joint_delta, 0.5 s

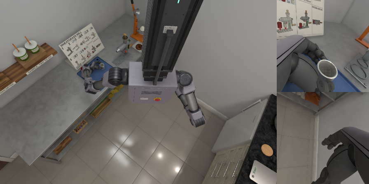R joints -48 26 128 0 -55 0, 201 -386 55, -15 -36 -92, 93 26 -25, 96, tips 15 -12 123, 26 105 124, 5 106 125, -16 106 122, -40 102 103. L joints 6 38 61 112 -43 -18, 507 429 49, 32 -80 -50, -93 -37 1, 46, tips 15 -16 124, 23 -77 125, 5 -77 125, -11 -40 66, -27 -37 59. Torso joints 689. Base. Camera -543 144 1475, 46 -6 -88, -1 -100 7

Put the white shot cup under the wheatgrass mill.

R500499500500500499500t500500500i500500500r500500500 L480514545489516538482t501481497i499510499m500510498r500500497l500500497 B500500500
